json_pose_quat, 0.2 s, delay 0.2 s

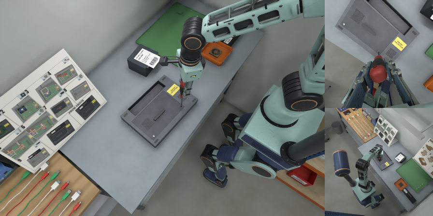R 370 181 191, 0 -1 -100, 78 -63 0, 31. Base. Camera 177 574 884, 27 -36 -89, -79 -61 0
{"arm": {"position": [0.370, 0.181, 0.191], "rotation": [0.004, 0.902, 0.431, -0.004], "gripper": 0.031}, "base": [0.000, 0.000, 0.000]}

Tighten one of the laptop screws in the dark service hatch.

{"arm": {"position": [0.368, 0.182, 0.190], "rotation": [0.001, 1.000, -0.021, 0.001], "gripper": 0.022}}
